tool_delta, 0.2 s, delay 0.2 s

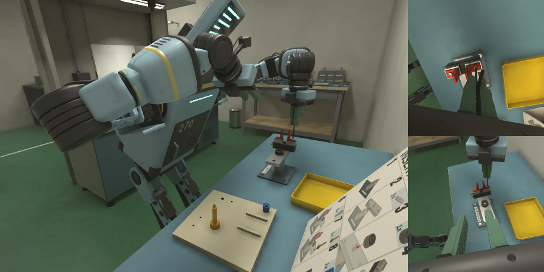R 134 109 621, 55 61 57, 75 -7 -65, 28. L 331 234 755, 1 100 1, 43 1 -90, 3. Base. Camera 434, -1 34 94, 100 4 0

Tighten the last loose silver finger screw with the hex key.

R500500499500500500500 L500499501500500608497 B500500500
